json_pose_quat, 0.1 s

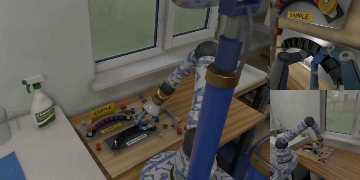R 491 -69 62, 17 55 -82, -24 -78 -58, 26, tips 0 -18 144, 22 10 146, -20 9 146. Base. Camera -281 491 905, 69 -47 -55, -56 -83 1
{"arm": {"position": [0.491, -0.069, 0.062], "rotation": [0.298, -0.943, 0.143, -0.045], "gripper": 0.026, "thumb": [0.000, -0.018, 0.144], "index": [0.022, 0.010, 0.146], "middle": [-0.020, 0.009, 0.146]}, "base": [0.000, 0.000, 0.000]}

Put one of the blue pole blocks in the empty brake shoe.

{"arm": {"gripper": 0.034, "thumb": [0.000, -0.027, 0.146], "index": [0.024, 0.014, 0.146], "middle": [-0.023, 0.013, 0.146]}}
